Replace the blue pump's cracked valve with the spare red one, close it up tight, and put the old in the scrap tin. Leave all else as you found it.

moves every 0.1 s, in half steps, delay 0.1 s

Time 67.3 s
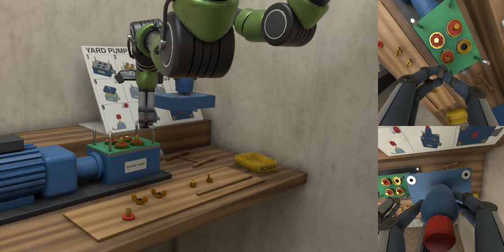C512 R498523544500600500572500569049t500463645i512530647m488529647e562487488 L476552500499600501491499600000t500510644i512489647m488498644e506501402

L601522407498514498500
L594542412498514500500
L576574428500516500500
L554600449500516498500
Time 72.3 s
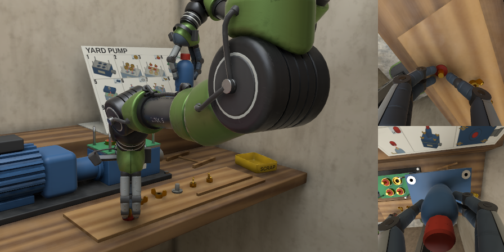C512 R498523544500600500572500569049t500463645i512530647m488529647e562487488 L473588439500600499484501599017t500518645i512483646m488484647e526511353

Lt500496500i500505500m500506500
Lt500496500i500505500m500506500
Lt500496500i500505500m500506500
L502492498t500496500i500505500m500506500
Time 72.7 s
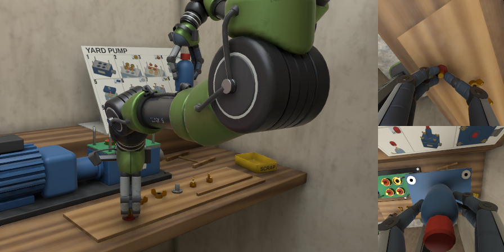C512 R498523544500600500572500569049t500463645i512530647m488529647e562487488 L473588439500600499484501599007t500513645i512489647m488490647e526511353

L502480498t500499499i500501499m500501499
L502454498t500496498i500504498m500502498
L502430502t500493497i500506497m500504498
L505406522t500493497i500507497m500504498
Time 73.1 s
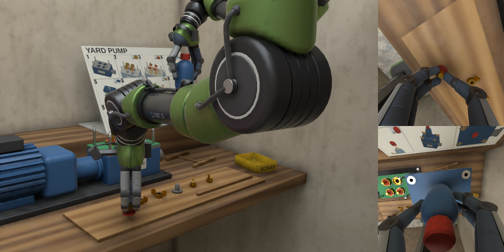C512 R498523544500600500572500569049t500463645i512530647m488529647e562487488 L473583440500600499484500599003t500512645i512489647m488494646e526511353

L506396546t500493497i500508497m500504498
L510404579t500494498i500509497
L513422603
L515436619m500501500
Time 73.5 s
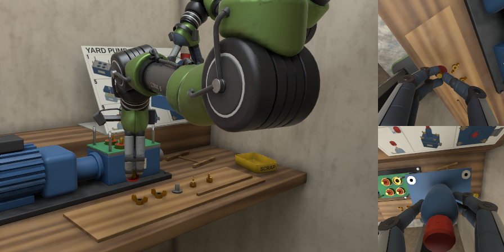C512 R498523543500600500572500569049t500463645i512530647m488529647e562487488 L475567449499600500484500599000t500510644i512489647m488498644e524512356

L515440623t500495498
L515440623
L511442624
L499450625
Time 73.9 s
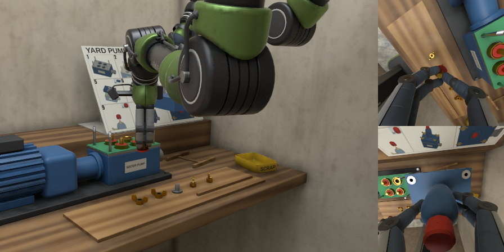C512 R498523544500600500572500569049t500463645i512530647m488529647e562487488 L477557471500600499484501599000t500510644i512489647m488498644e515511372

L483458625
L461470622
L444482618i500510496m500501500
L429490614
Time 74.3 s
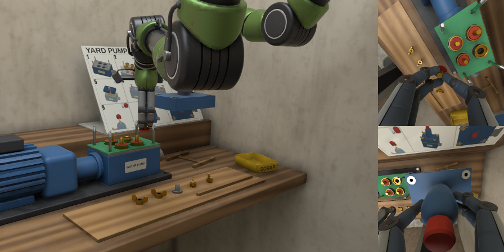C512 R498523544500600500572500569049t500463645i512530647m488529647e562487488 L473550494500600499484501599000t500510644i512489647m488498644e508505393

Ri500477492m500477492 L426498604
L436514583
L453532556
L473548528
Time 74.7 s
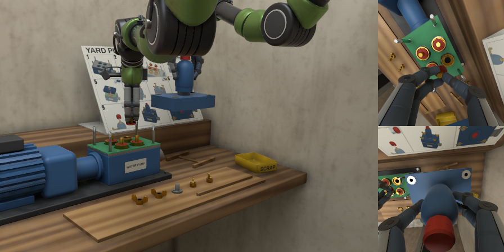C512 R498523544500600500572500569049t500463645i512530647m488529647e562487488 L462552512500600498484502599000t500510644i512489647m488499644e499493413

L489554507
L498540496
L501520494
hold
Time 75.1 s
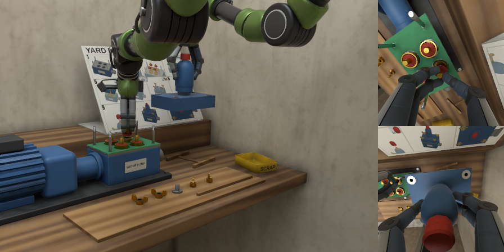C512 R498523544500600500572500569049t500463645i512530647m488529647e562487488 L459560515500600499484501599000t500510644i512489647m488499644e496488419

hold
hold
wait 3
L501494494i500511495
hold
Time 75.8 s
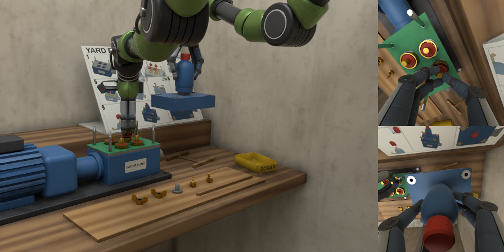C512 R498523544500600500572500569049t500463645i512530647m488529647e562487488 L459560515500600499484501599000t500510644i512489647m488499644e496488418

hold
hold
L499498494t500496499i500509496
L499502494t500499500i500507497m500498501
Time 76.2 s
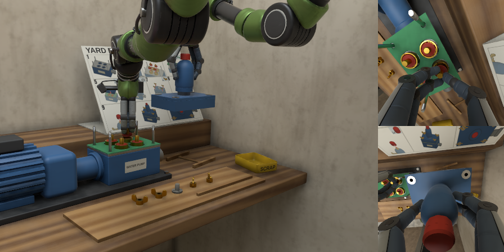C512 R498523544500600500572500569049t500463645i512530647m488529647e562487488 L459560514500600499484501599000t500510645i512490647m488499644e496488418

L499506494i500506498m500497501
L501510496
L501510496
L501508496
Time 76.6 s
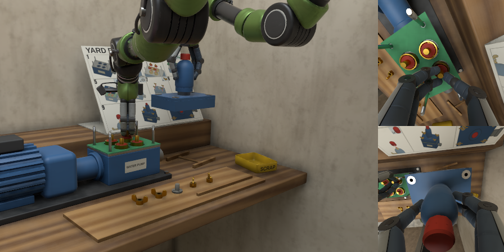C512 R498523544500600500572500569049t500463645i512530647m488529647e562487488 L459562514500600499483501599001t500512645i512490647m488496645e496488418

L501504494
hold
hold
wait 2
Lt500499500i500503499
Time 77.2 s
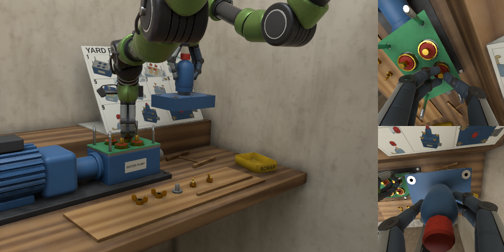C512 R498523544500600500572500569049t500463645i512530647m488529647e562487488 L459563514500600499484501599002t500512646i512490647m488496645e496488419

L501496496t500500501i500500501
Lt500502500i500498500m500498500
L501494496t500503500i500497500m500497500
L501488496t500504499i500496499m500495500
L500478496t500508500i500492500m500488501
L501466496t500509500i500489500m500485501
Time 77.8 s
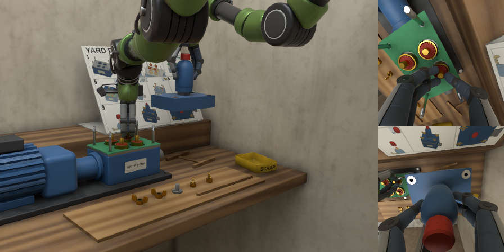C512 R498523544500600500572500569049t500463645i512530647m488529647e562487488 L459562514500600499484501599009t500516646i512487647m488492645e496488419

L501454494i500491500m500487501
L501442494i500495500
L501436496
L500450496m500498500
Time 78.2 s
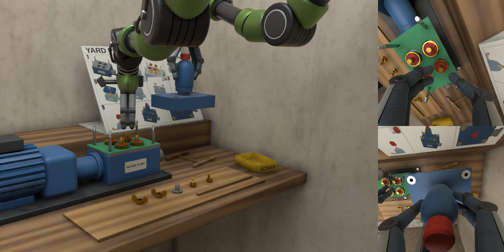C512 R498523544500600500572500569049t500463645i512530647m488529647e562487488 L459554514500600500484500599028t500524646i512477647m488479646e497489417

hold
hold
L501496496
hold
L503496490
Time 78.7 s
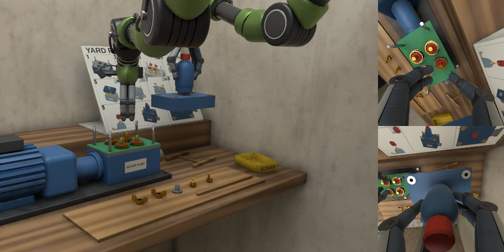C512 R498523544500600500572500569049t500463645i512530647m488529647e562487488 L459550514500600499484501599029t500524646i512477647m488477646e497489417

L509496463502504500500
R499488492 L517496427502508500500
R488488481 L525496394500512500500
R471486463 L529496376500514500500
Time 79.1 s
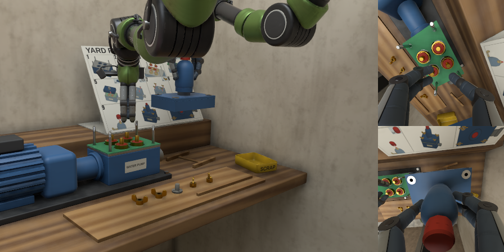C512 R498523544500600500572500569049t500463645i512530647m488529647e562487488 L461550507500600500486500599029t500524646i512477647m488477646e498494412

R449486444 L530496367500514500500
R428488426 L532496365500514500500
R415488412 L530496367500514500500
R405490403 L531496373500514498500
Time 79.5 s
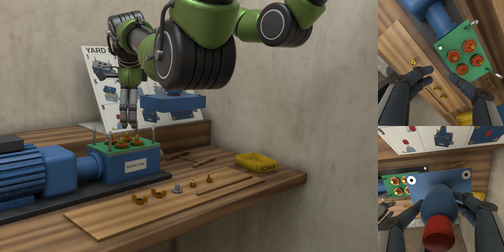C512 R489523534500600500572500569049t500463645i512529647m488529647e559488484 L466549485499600501495499600029t500524646i512477647m488477646e505505392

R403488399 L527498392500512498500
R403488399 L522498415498508498500
R408488405 L514498448
R415490412500502502500 L507498477498502500500
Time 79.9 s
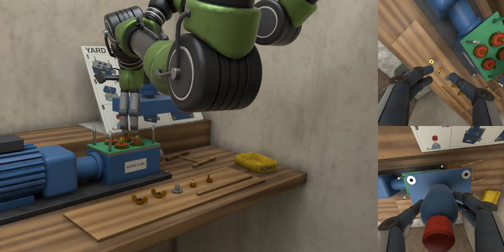C512 R471523517500600500572500569049t500463645i512529647m488529647e551487478 L470549467500600501501499600029t500524646i512477647m488477646e512510376

R431500430 L503498494
R451510448
R476522471
R492526487
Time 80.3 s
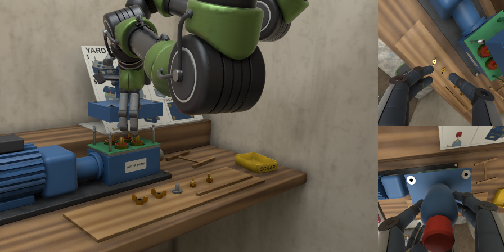C512 R459526506500600500573500569049t500463645i512529647m488529647e545485472 L470549466500600500502500600029t500524646i512477647m488477646e513511374

R501516496
hold
hold
R504490498
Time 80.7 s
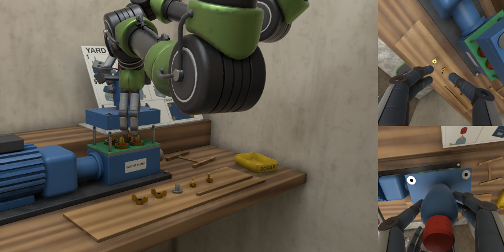C512 R458530505500600500573500569049t500463645i512529647m488529647e545485471 L470549466500600500502500600029t500524646i512477647m488477646e513511374

hold
hold
hold
L504498500
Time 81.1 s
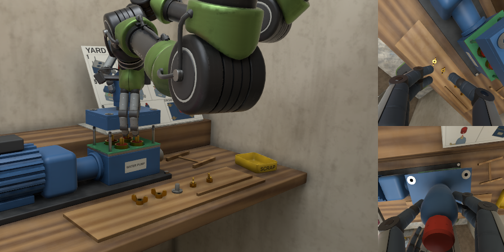C512 R458530505500600500573500569049t500463645i512529647m488529647e545485471 L470549466500600500502500600029t500524646i512477647m488477646e513511374

R504486500 L504500500
hold
hold
R504488498
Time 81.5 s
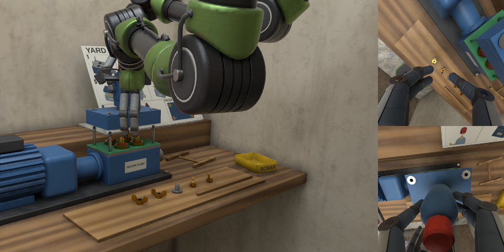C512 R459530505500600500573500569049t500463645i512529647m488529647e545485471 L470549466500600500502500600029t500524646i512477647m488477646e513511374

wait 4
R502492500
R500496500498498500500
R500500500
R502502498
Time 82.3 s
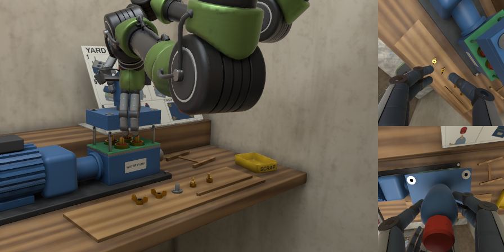C512 R459530505500600500573500569049t500463645i512529647m488529647e545485472 L470549466500600500502500600029t500524646i512477647m488477646e513511374

R504504498
R504504498
R504500498
R502494498
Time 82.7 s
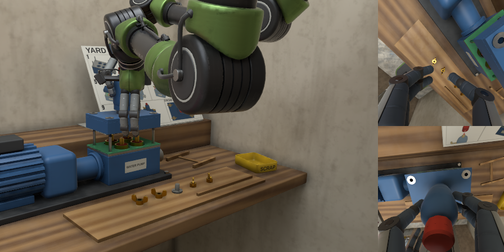C512 R459533505500600499572500569049t500463645i512529647m488529647e545485472 L470549466500600500502500600029t500524646i512477647m488477646e513511374

hold
hold
hold
R504502498
R504516498
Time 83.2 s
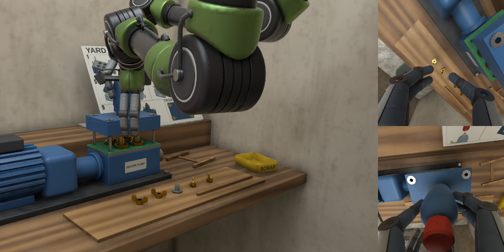C512 R458534505500600499572501569049t500463645i512529647m488529647e545485472 L470549466500600500502500600029t500524646i512477647m488477646e513511374

R504526498
R504526498
R502518498
R502512498
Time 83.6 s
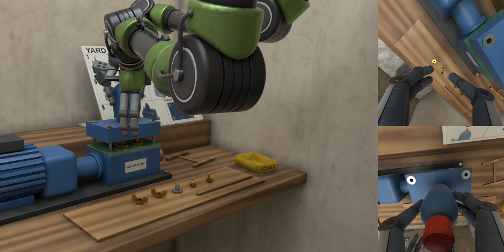C512 R458539505500600499572501569049t500463645i512529647m488529647e545485472 L470549466500600500502500600029t500524646i512477647m488477646e513511374

R502508498
R504506498
R504506498
R502506498
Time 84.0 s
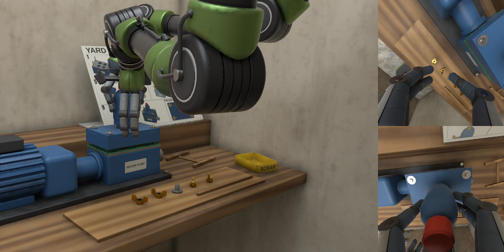C512 R458543505500600499572500569049t500463645i512529647m488529647e545485472 L470549466500600500502500600029t500524646i512477647m488477646e513511374

hold
hold
R504494498
L502498500
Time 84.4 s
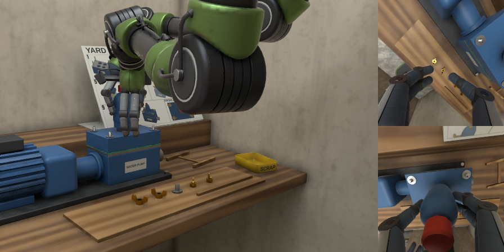C512 R458545505500600499572500569049t500463645i512529647m488528647e545485472 L470549466500600500502500600029t500524646i512477647m488477646e513510374

hold
R504502498t500520497i500483495m500483495 L504502500
R504500498t500507500i500494499m500494499 L514522502500502500500
R504498498t500499500i500501500m500501500 L527548505500504500500
Rt500498500i500502500m500502500 L537568507500506500500
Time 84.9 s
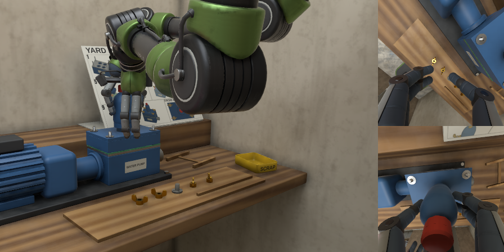C512 R458545505500600499572501569051t500461646i512530647m488529647e545485472 L471551466500600500502500600029t500524646i512477647m488477646e513510374

R503498496t500497500i500503500m500503500 L539576507502506500500
R516496484t500497500i500504500m500504500 L541576509502506500500
R534496466t500491500i500514500m500514500 L541576509502506500500
R558498445500504500500t500494500i500512500 L543576509500506500500
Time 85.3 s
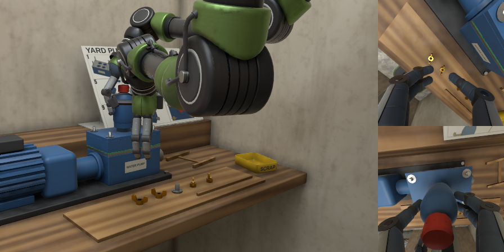C512 R460544504500600499572501569058t500458646i512534647m488533647e545486471 L478565468500600500506500600029t500524646i512477647m488477646e515511372

R574500430502510500500t500498500i500508500m500509500 L541576507500506500500
R586504427500518500500 L539570507500506500500
R585508435500522498500 L531558506
R561508456500518498500 L521536505
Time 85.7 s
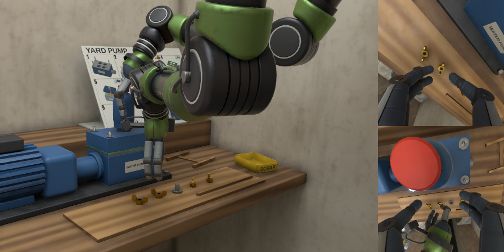C512 R472545493499600500577501564072t500454646i512543647m488543647e558498462 L485578469500600500510500600029t500524646i512477647m488477646e516511372

L510516503502502502500
R509500493500504500500
hold
hold
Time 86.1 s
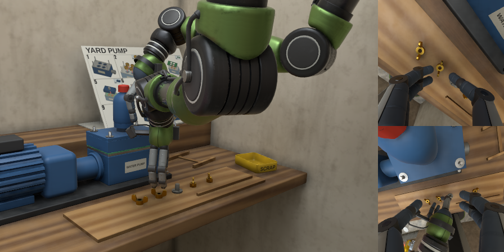C512 R478546489500600500581500559072t500454646i512543647m488543647e566503457 L487582470500600500511500599029t500524646i512477647m488477646e516511373

R528510501500508500500t500504500i500496500m500496500
R557522501500518500500t500512500i500488500m500488500 L502498498
R583534502500526500500t500512500
R591538501500528500500t500512500i500488500m500488500
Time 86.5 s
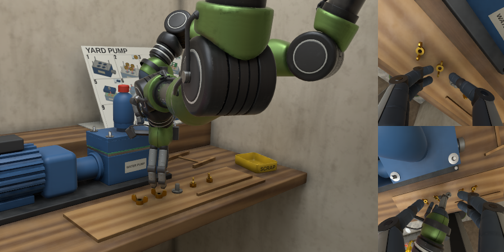C512 R483548489500600500584500554059t500461646i512537647m488537647e570505455 L487582470500600500511500599029t500524646i512477647m488477646e516511373

R591542501500530500500t500512500i500488500m500488500
R587548499500530500500t500503499i500497499m500497499
R577556501500530500500t500511497i500491498m500491498
R564564500500530500500t500503500i500498500m500498500
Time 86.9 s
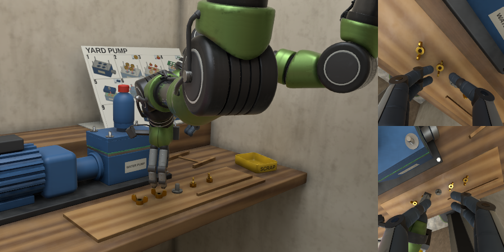C512 R499556489499600499593501538038t500472645i512527646m488527647e584510448 L487581470500600500511500599029t500524646i512477647m488477646e516511373

R548568500502528500500t500510498i500492499m500492499
R534570500502526500500t500500502i500499501m500499501
R520572500500524500500t500505499i500495499m500495499
R512572499500524500500t500512496i500489497m500489497
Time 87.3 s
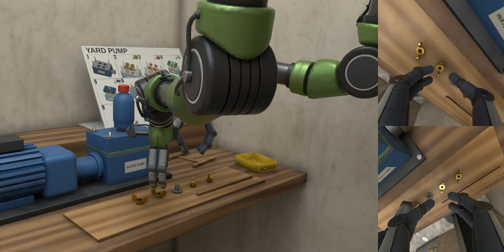C512 R507568489500600500598501522026t500479645i512521646m488521646e593511442 L487581470500600500511500599029t500524646i512477647m488477646e516511373

R504568498500522500500t500498500i500501500m500501500
R502560498502518500500t500495502
R502540498502512500500
Ri500503501m500503501
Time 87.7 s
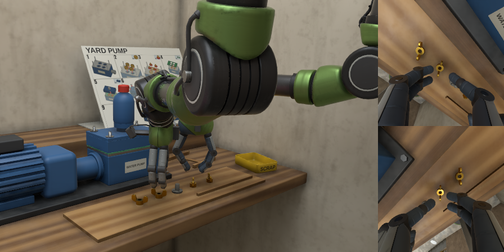C512 R507580489500600499600500509024t500479645i512520646m488520646e594512441 L487582470500600500511500599029t500524646i512477647m488477646e516511373

R502504498
hold
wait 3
R498500500
hold
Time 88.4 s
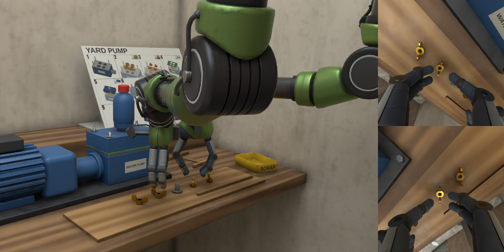C512 R508581489500600500600500507028t500477646i512522646m488522646e595512441 L487581470500600500511500599029t500524646i512477647m488477646e516511373

hold
hold
R500516500 L500516498500504498500
R498532502 L498534498500508498500
R498544502 L496546497500510498500
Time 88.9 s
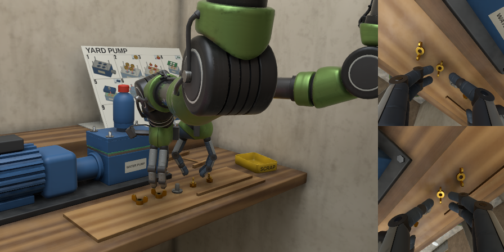C512 R507582490500600500600500508028t500477646i512522646m488522646e594512441 L487582470500600500511500599029t500524646i512477647m488477646e516511373

R499542504 L496542499500510500500
R500528500 L498528498
hold
R502502498
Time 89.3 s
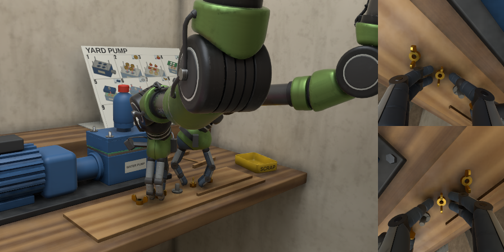C512 R507589490500600500600500507027t500477645i512522646m488522646e592511443 L486589470501600500517500599029t500524646i512477647m488477646e515510375

Rt500499500 Lt500501500
hold
Rt500504500i500496500m500496500 Lt500496500i500504500m500504500
R502500498500498500500 L500502498500498500500t500495500i500505500
R502500498500496500500i500495500m500495500 L500500498500496500500m500505500
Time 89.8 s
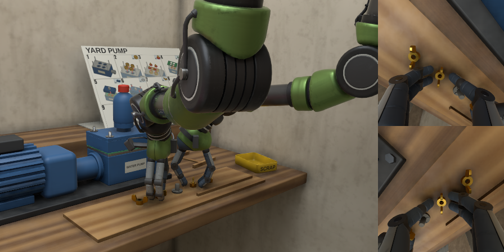C512 R507589490500600500600500507027t500478645i512522646m488521646e592511443 L486589470500600500517500599029t500524645i512478647m488478646e514510376

R502500500500498500500t500505500i500495500m500495500 L502500498500498500500t500495500i500505500m500505500
R502500500500502500500t500505500i500496500m500495500 L502500498500502500500t500495500i500505500m500505500
Rt500505500i500495500m500495500 Lt500495500i500505500m500505500
Rt500505500i500495500m500495500 Lt500495500i500505500m500505500
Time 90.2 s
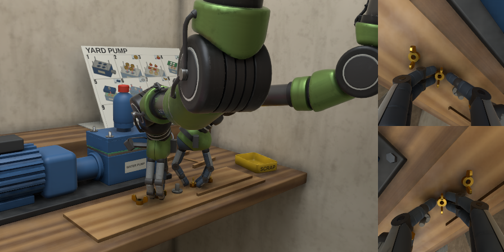C512 R506589490499600500600501508016t500483645i512516646m488516646e592511443 L486589470500600500516499599017t500518645i512483647m488484646e515510375

Rt500501500i500495500m500498500 L502500498t500495500i500505500m500505500
R502500498i500495500m500501500 Lt500497500i500505500m500505500
Rt500502500i500499500m500499500 Lt500500499i500505500m500500499
Rt500505498i500499499m500496499 Lt500497499i500502499m500503499
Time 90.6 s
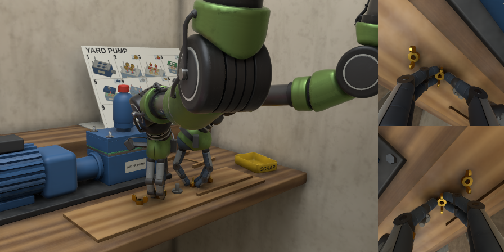C512 R507589490499600500600501507011t500485646i512511647m488514647e592511443 L486589470500600501517499599010t500514646i512488647m488487647e515510375

Lt500495498
R502500498t500505498i500498499m500495498 Lt500494498
Ri500497499m500496499 Lm500503499
R502498498 L502498498t500496499i500502499
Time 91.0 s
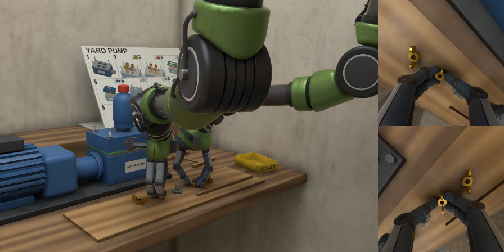C512 R507589490500600500600500508009t500486645i512512646m488513647e592511443 L486589470500600500517500599009t500514645i512489647m488487647e515510375

R502496498
R502494498 L502494498
R500482498500498500500 L500480498500502500500
R500468500500494500500 L498460496
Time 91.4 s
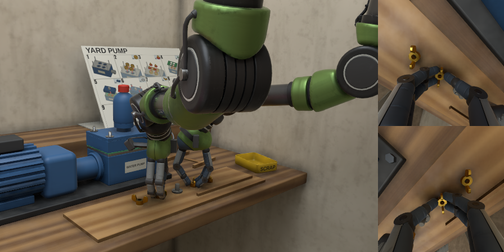C512 R507589490500600500600500508009t500486645i512511646m488514647e592511443 L486589470500600500517500599009t500514646i512488647m488487647e515511375

R500444500500486500500 L493430493500504500500
R502424500500476500500 L491406489500504500500
R502406498500466500500 L488384487500506500500
R502398498500460500500 L486374486498508500500
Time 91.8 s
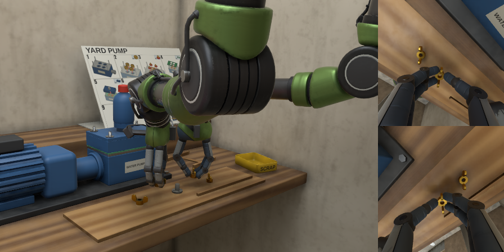C512 R507581490500600500599501515009t500486645i512511646m488514647e593511442 L485579469500600500519499598009t500514646i512488647m488487647e515511373

R500394500500460500500 L476370489498508500500
R498396502500460498500 L464376498498510500500
R491404505500460498500 L439398516500510500500
R481414510500458498500 L415424533500510498500
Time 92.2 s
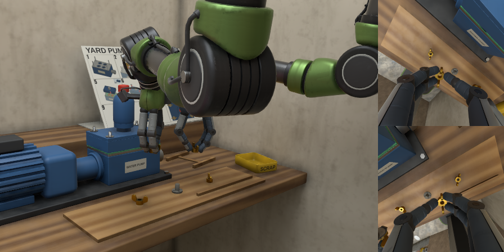C512 R507563490499600500593501538009t500486645i512511646m488514647e592511444 L481557467500600500524500597009t500514646i512488647m488487647e515511373

R470430520498458498500t500503499m500495498 L395456547498510498500
R457446529498460500500 L384478557498508500500
R442464537498460500500 L383492561498508500500
R431478545500460500500 L383496561500508500500
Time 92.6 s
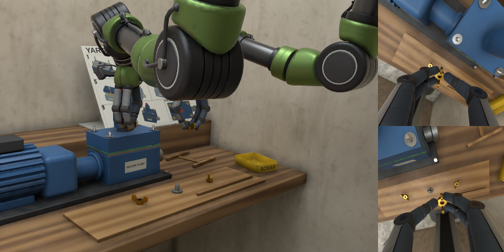C512 R502550493500600500580500560009t500486645i512511646m488513647e583509451 L465547475501600500530500595009t500514646i512488647m488487647e504507386

R424488550500460500500 L387498562502508500500
R418494552500460500500 L393498568502506502500
R420498552500462500500 L423500580502498502500
R425502548500464500500 L456502588500492502500
